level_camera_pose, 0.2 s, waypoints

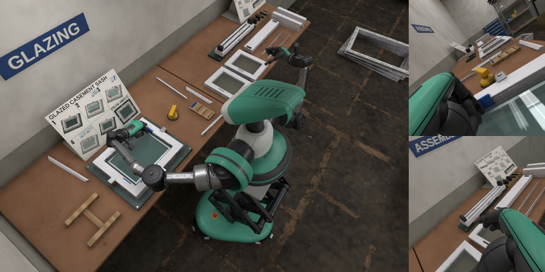R 401 960 1162, -84 52 15, 18 0 98, 96, tips 15 -12 123, 21 106 124, 4 106 125, -13 107 122, -28 104 102. L -256 1198 794, 35 88 33, -51 47 -72, 0, tips 21 -44 81, 17 -47 124, 6 -44 74, -10 -41 66, -22 -39 60. Base. Camera 1263, 4 84 54, 100 -5 0
R600740541416552515518500598096t500500500i500500500m500500500r500500500l500500500 L436799449535588533449547428000t500500500i500500500m500500500r500500500l500500500 B500500500

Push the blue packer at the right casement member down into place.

L436800449541581541453557433000i500498501
